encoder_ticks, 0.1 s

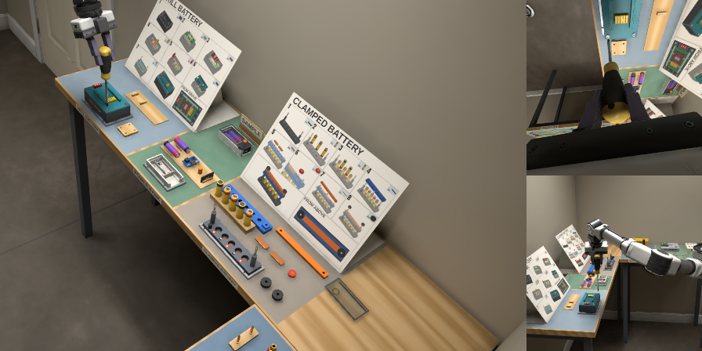R joints -52 107 76 88 -123 -85 39, 781 -46 235, 6 -42 -90, 99 17 -1, 32. Torso joints 567. Base. Camera 144 -1223 1111, 56 46 -69, 74 -65 17
1461,3266,2915,3045,645,1086,2490,32,567,0,0,2048

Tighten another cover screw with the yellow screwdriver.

1462,3265,2916,3045,646,1086,2491,0,567,0,0,2048
